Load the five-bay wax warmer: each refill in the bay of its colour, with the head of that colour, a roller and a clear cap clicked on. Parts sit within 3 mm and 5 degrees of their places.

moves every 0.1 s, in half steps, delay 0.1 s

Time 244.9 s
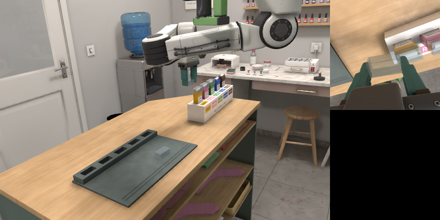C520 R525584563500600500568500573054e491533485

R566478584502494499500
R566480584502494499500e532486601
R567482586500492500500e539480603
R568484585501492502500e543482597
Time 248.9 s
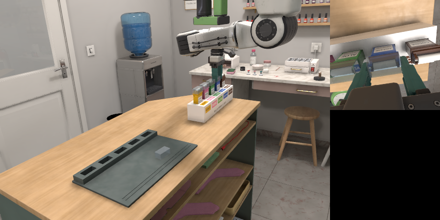C520 R566596616500600501554500584054e523537545

R500484500
R500484500
hold
hold
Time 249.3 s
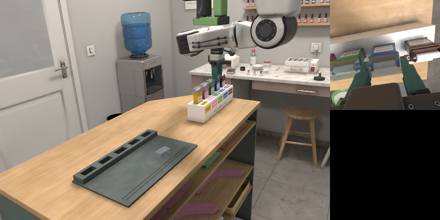C520 R566594616500600500554500584054e523536545

R501504497
R502512499500500500510
R500510500500500500508
hold
hold
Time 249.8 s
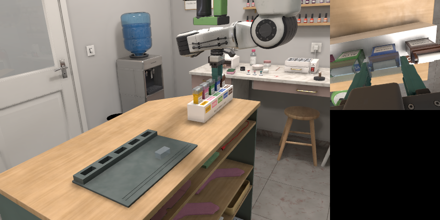C520 R566596616500600500554500584054e523537545

hold
hold
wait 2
R500484500
R499462496
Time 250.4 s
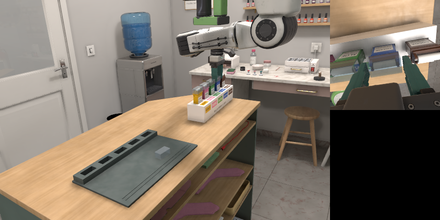C520 R566596616500600500554500584062e523537545

R492436484e482460492
R481420467500502500500
R465428441498514501500
R455452421498526501479
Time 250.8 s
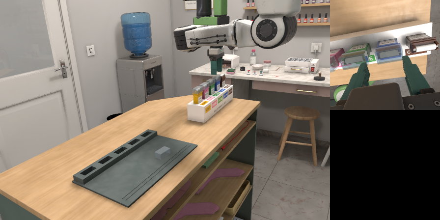C520 R564584613500600500554499584062e519530543

R448478408500532500500e431494419
R446498403500534500500e435502413
R446512401498536501500e439510406
R446520401497536499500e446514401
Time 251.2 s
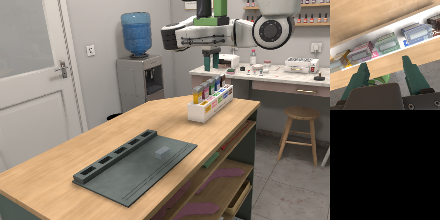C520 R553578594500600501571499571062e506528527

R446526403497536499500
R447530405498536501500
R448534406500536500500
R448534406500536500500e473518388
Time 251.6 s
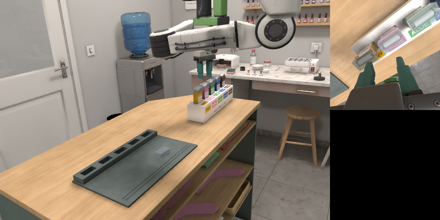C520 R542583574500600500587500549041e496532506

R448534406498536501500e479510388
R448534406498536501500e487508385
R448534406500534500500
R448534406500534500500
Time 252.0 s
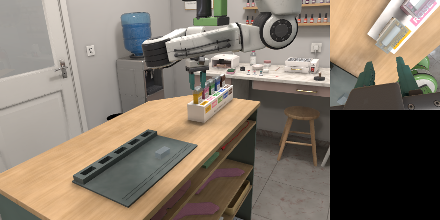C520 R531590554500600500597500525041e491535481

R448534406498536501500
R448534406498536501500e519498386
R448534406500536500500e527492385
R448534408500536500500
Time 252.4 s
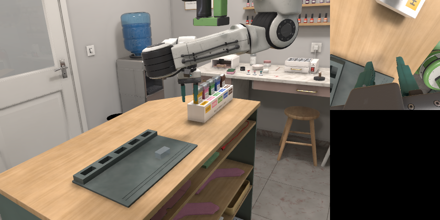C520 R519598534500600500600500499041e494537456

R448534408500536500500
R448534406498536501500
R448532406498534501500
R448534406500534500500
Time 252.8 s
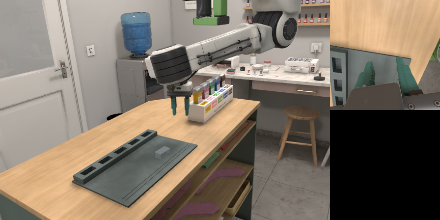C520 R508605514500600500596500473041e502536432

R448534406500536500500
R446534409500536500500e548486435
R450536412500536500500e543484445
R454538417500534500500
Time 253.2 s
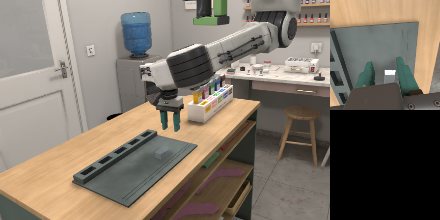C520 R497613495500600500586500450041e513534416

R466534438500526500500
R480528465498516501500
R492516486499508503500
hold
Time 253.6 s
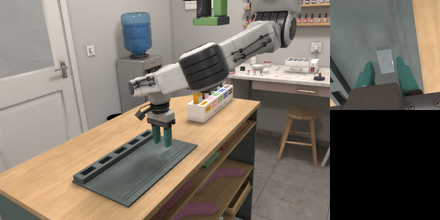C520 R490620481501600500575499434041e519534409

R500500500
hold
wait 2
R500508500
R500516500
